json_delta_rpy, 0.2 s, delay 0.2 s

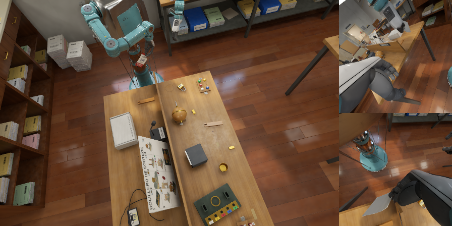R 349 -100 237, 0 -71 -71, 0 71 -71, 0, tips 12 45 122, 21 44 124, 3 50 124. L 394 195 218, 0 0 -100, -47 88 0, 39, tips 15 -20 124, 21 -74 125, 4 -74 125. Base. Camera 1275 -685 1311, -37 27 -89, 73 67 -10

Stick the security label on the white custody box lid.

{"base": {"forward": -3.5, "left": -5.7, "turn_left": 0.3}}
